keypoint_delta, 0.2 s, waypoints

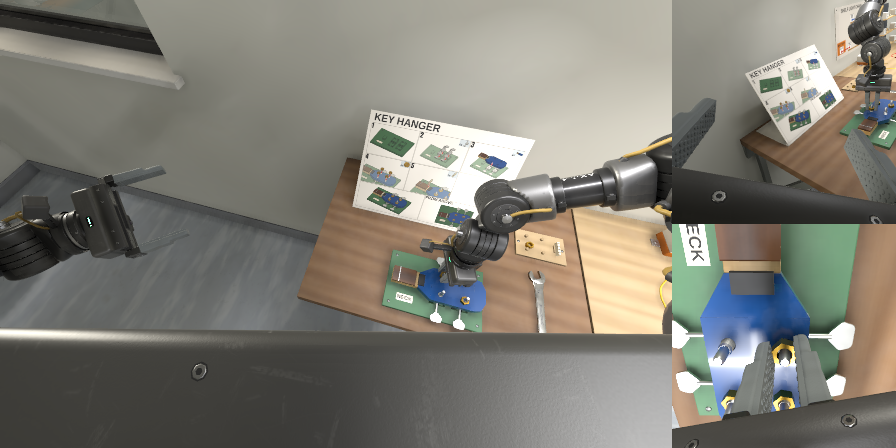R 287 681 237, 0 100 0, 5 0 100, 18. L -292 388 266, 89 7 46, 40 39 -83, 110. Base. Camera 743, 0 87 50, 100 0 0

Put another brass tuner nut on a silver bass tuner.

R501502501491500521509500479 L501500501
